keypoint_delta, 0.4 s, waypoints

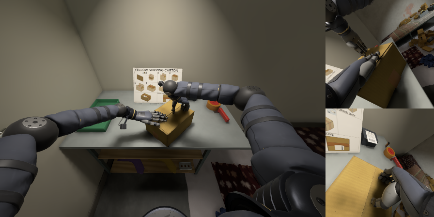R 99 470 521, -6 100 -4, 81 7 58, 60, tips 15 10 124, 21 85 125, 4 84 125, -13 85 122, -27 87 109. L -66 534 435, 32 95 5, -93 33 -16, 31, tips 56 -104 74, 27 -144 96, 4 -154 101, -17 -146 96, -40 -123 85. Base. Head -19 41. Camera 1397, 0 66 75, 100 0 0

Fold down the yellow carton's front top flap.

R501506502494498494500501500t500500500i501501500m501501501r500500500l500500500 L503507501499500497492505495t500500500i500500499m500502503r503505506l500500500 B500500500
